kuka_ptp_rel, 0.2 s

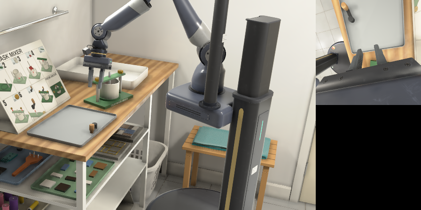R joints -43 42 86 23 50 91, 373 381 138, -15 27 -95, 89 46 -1, 33. Torso joints 538. Base. Camera -926 1540 769, 59 -72 -38, -76 -65 7

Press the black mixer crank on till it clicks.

PTP_REL {A1 -2.88, A2 0.68, A3 3.10, A4 11.52, A5 -4.94, A6 -5.13}
